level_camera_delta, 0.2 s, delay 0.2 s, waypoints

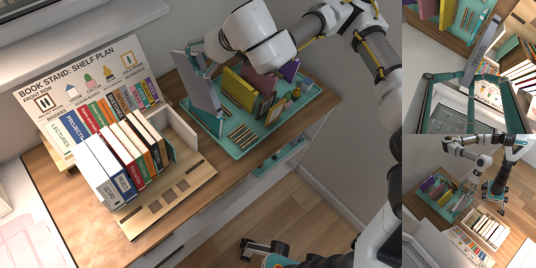R -13 611 614, -38 80 46, -77 1 -64, 13, tips 0 -20 198, 4 9 195, -3 9 195. Base. Camera 1007, 0 85 52, 100 0 0

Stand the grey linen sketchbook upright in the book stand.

R443498400513500511518t500535486i473479483m525478483 B500500500
